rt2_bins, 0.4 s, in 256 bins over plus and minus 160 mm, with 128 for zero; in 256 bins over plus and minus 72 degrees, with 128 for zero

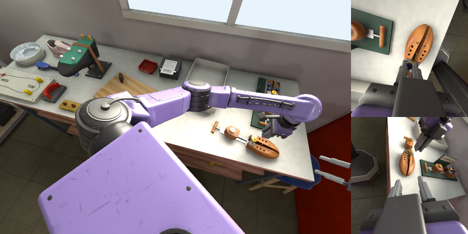R 571 -237 135, -8 83 -56, 72 44 54, 45. L 550 -33 109, -1 1 -100, -86 -52 0, 15. Base. Head 48 61. Camera 94 47 702, 32 36 -88, 75 -66 0

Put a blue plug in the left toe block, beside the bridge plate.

0 128 128 128 128 128 128 132 129 127 127 128 128 128 255 128 128 128 128 128
